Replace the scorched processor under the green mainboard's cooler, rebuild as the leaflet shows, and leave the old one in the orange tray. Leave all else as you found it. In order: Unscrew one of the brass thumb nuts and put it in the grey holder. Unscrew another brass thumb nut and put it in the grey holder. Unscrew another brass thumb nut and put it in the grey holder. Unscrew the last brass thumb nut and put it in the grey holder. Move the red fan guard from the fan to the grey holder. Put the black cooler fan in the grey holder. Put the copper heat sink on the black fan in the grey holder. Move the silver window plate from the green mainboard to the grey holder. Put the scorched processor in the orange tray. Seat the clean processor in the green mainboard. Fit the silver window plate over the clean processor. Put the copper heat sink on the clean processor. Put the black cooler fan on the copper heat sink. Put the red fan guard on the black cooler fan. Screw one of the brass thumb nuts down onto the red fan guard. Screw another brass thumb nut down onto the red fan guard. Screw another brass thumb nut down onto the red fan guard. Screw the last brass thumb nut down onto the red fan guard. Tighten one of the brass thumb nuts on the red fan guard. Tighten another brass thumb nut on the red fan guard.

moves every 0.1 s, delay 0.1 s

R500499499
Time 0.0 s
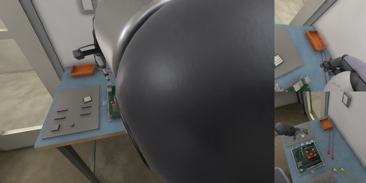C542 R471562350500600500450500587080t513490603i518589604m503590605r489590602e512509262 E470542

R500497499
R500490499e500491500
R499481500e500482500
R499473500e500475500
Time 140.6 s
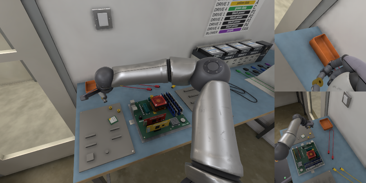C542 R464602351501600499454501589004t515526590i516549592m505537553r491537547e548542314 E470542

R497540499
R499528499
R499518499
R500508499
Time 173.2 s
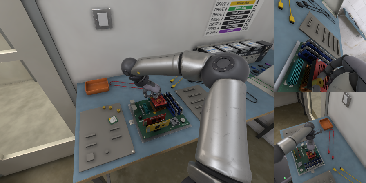C542 R521602355500600500600500506004t514526590i515549591m506538553r492536547e554537309 E470542

R500499501500430500500
R499499500499429500500e562536479
R498499500499429500500e566568482
R498499500500429500500e560590482
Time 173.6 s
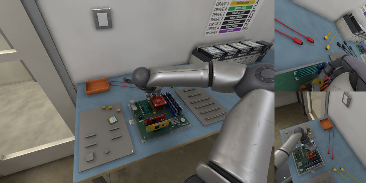C542 R521602355500600499559501580004t515526590i515549591m506538553r492536547e573542302 E470542

R499499500501432500500
R499499500501438500500
R499499500501447500500
R499499500500460501500
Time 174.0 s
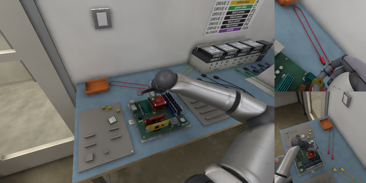C542 R520602355501600499479501598004t515527590i515549592m506538553r492536547e590569295 E470542

R499499500500472501500
R499499500500485500500
hold
R500499499
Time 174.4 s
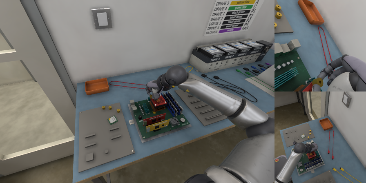C542 R520602356500600500443500582004t515527590i515549592m506538553r492536547e592575293 E470542

R500499499500500500500
hold
hold
Rt500506498i502492496
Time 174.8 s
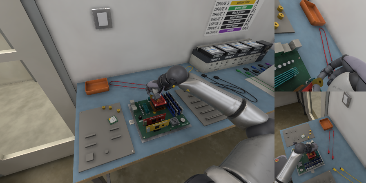C542 R520602356500600500442500581004t515527590i515549592m506538553r492536547e592576293 E470542

R500499499500502500500t500502499i501497499
R500499499500509500500t500499500i500501500
R500499499500519500500t500498500i499502500
R500499499500532499500t500496501i499503500
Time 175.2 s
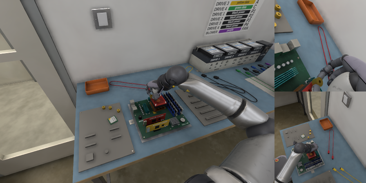C542 R520602356500600500447500585005t515526590i516550592m506538553r492536547e592575293 E470542

R500500498500543499500t500496501i499504500
R500499498500555500500t500498500e482460517
R499499498500564500500i500503499m500499503r500499503
R498499499501569500500m500499506r500499504
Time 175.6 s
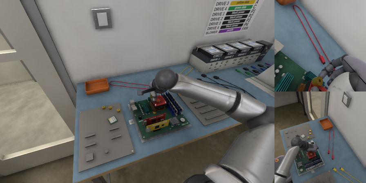C542 R521602355500600499499501600011t515522591i515554592m506538553r492536547e589567296 E470542

R498499499501571500500i500501500m500499506r500499505
R499499498501571500500m500500505r500499505
R499499498501571499500m500500504r500499504e441462521
R498500497500570499500e436460513
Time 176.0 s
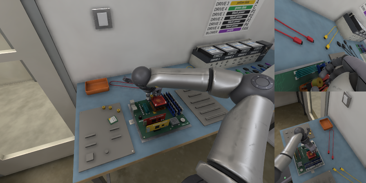C542 R521602355500600499576501565011t515523590i515556592m506536560r492534554e573548306 E470542

R498499498501570499500e435462506
R498498498501571499500e440473503
R498497499501571500500e452489506
R497498499501571500500
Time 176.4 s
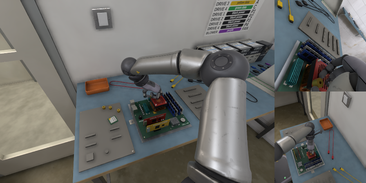C542 R521602354500600499599499483011t515523590i515556592m506536562r492534555e551535309 E470542

R497499499501570500500
R497499499500570500500
R498499500500570500500
R499499500500570500500
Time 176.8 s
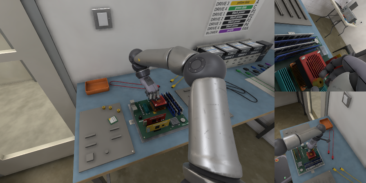C542 R520602354500600500550500414011t515523590i515556592m506536562r492534555e543538313 E470542

R499499500500570500500e534515500
R499499500500570500500e553521495
R500499500500571500500e565526490
R501499500500571500500e569527481
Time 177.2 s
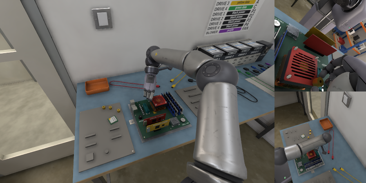C542 R520602355501600500467501406011t515523590i515556592m506536562r492534555e553544314 E470542

R500498500500571501500e567526473
R499498500501571501500
R499498500501569501500e556535466
R498499499500562501500e546546470
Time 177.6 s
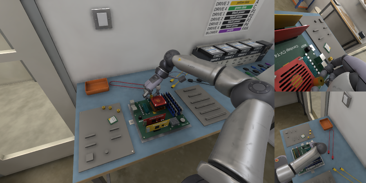C542 R520602355501600500406501465011t515523590i515556592m506536562r492534555e576553305 E470542

R499498500500554501500
R499498500500541501500
R499498500500529501500
R499499499500516500500
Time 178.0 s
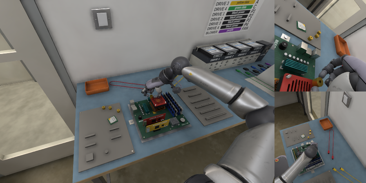C542 R520602356500600500404500527011t515523590i515556592m506536562r492534555e589567296 E470542

hold
hold
hold
R500500500500499500500t500504500i500496500
Rt500505500i501495500
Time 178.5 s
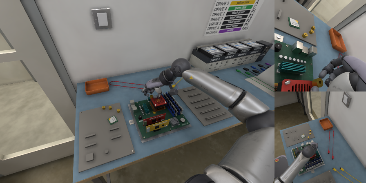C542 R520602356500600500407500536011t515523590i515556592m506536562r492534555e591570295 E470542

Ri501495500
Ri501495500
R499500499500499500500t500497500i500499500
R499500499500498500500t500501499i500497498m500500499
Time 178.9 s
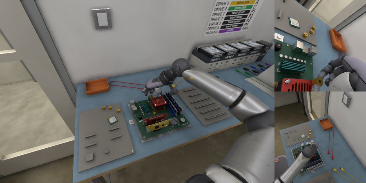C542 R520602356500600500406500535004t515526591i515551592m506536562r492534555e591570295 E470542

R499500499500491500500t501506497i501494496m500500497r500500498
R499500499500481500500t501507497i501493496e494491507
R499499499500468500500t500504498i501495497m500500497r500500497
R499499498500456500500t500505498i501492497m500500497
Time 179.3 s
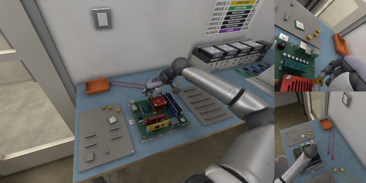C542 R520602356500600500402500521003t515527590i515550591m506536559r492534553e590568296 E470542

R499499498500445500500t500506498r500500498
R499499498500436500500i502491496m500500497r500500498
R499500498500431500500t501507497i502490495r500500498
R499500497500429500500m500500497r500500498
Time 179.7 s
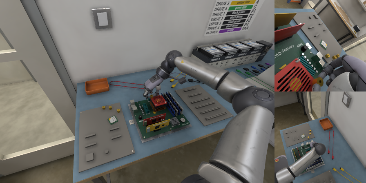C542 R520602355501600500411501455003t515528590i515550592m506537556r492534551e580558304 E470542

R500500497500429500500r500501498
R500499497500429500500m500501498r500501498
R501499497500429500500
R501499498500429499500e464488508
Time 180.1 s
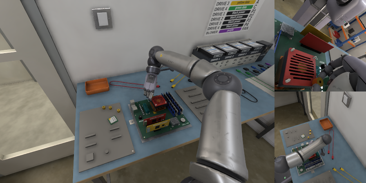C542 R520602355500600500478500402003t515527590i515549592m506537553r492535548e561553315 E470542

R501500498500430499500r500501499e470479501
R501499498500430499500e473466493
R502499499500430500500e481462486
R502499499500429500500
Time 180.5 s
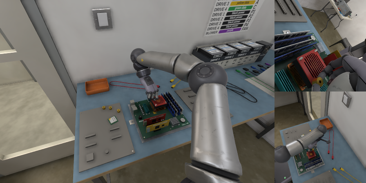C542 R520602354500600500560500420004t515527590i515549592m506538553r492536547e549547316 E470542

R503499500500429500500
R502499500499429500500
R502499501500430500500
R501499501500430500500
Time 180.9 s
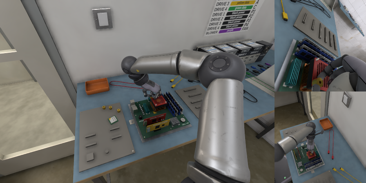C542 R521602354500600500600500495004t515527590i515549591m506538553r492536547e551537311 E470542

R500499501500430500500
R500499501500430500500
R499499501500429500500e562537480
R498500500500429500500e567568482
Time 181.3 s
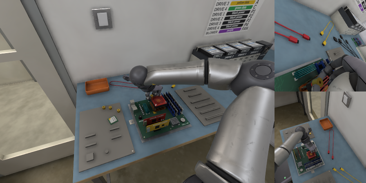C542 R521602355500600499568501573004t515526590i515548591m506538553r492536547e568538304 E470542

R497500500500429500500e560591483
R499499501501431500500
R499498501501438500500
R499497500501447500500
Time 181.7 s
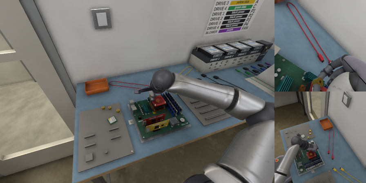C542 R520602355500600499488501599004t515527590i515549592m506538553r492536547e588564297 E470542

R499496500501460500500
R499497500501472500500
R500498500501485500500
hold
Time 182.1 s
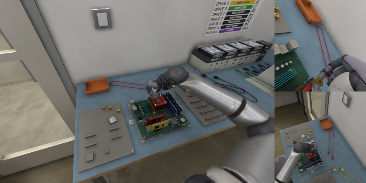C542 R520601356500600500444500583004t515527590i515549592m506538553r492536547e592575293 E470542

hold
hold
R499494499499500499500
R499488499t499506497i501492495r500501500
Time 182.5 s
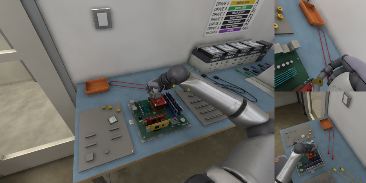C542 R520601356500600500442499581004t515527590i515549592m506538553r492536547e592576293 E470542

R496482499t499506498i501493496
R492481497t499505498
R485486494500501500500
R476493491500502500500i501494496
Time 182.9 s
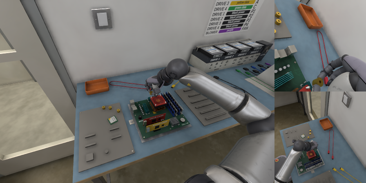C542 R519595355500600500442500581004t514527590i515549592m506538553r492537547e591572294 E470542

R464498487500503500500t500504498e487474512
R453499484500503500500e481467516
R445499481500504500500i501494497
R441499479500504501500
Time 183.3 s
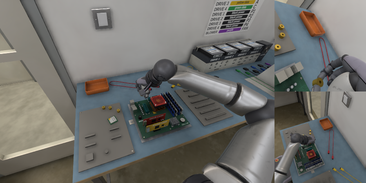C542 R506594351501600500445501583004t514526590i515549591m506538553r492537547e587563298 E470542

R440500479501504501500
R441500478500504501500t500504499
R441500479500504500500
R441501479500504500500
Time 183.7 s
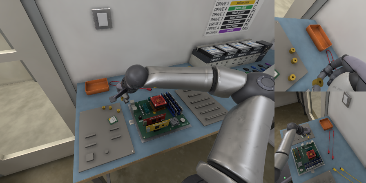C542 R485594343500600500449500586004t514526590i515549591m506538553r492537547e573547305 E470542

R443508480500504501500
R449518481500504501500
R464534486
R480546492
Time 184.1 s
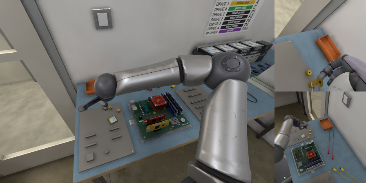C542 R466598337500600500454501589004t514526590i515549591m506538553r492537547e553537310 E470542

R492547496e482516513
R498539498
R499527499
R500517499
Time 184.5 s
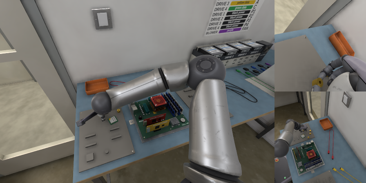C542 R463614335500600499454501589004t514526590i515549591m506538553r492537547e544540314 E470542

hold
R500503499
hold
hold
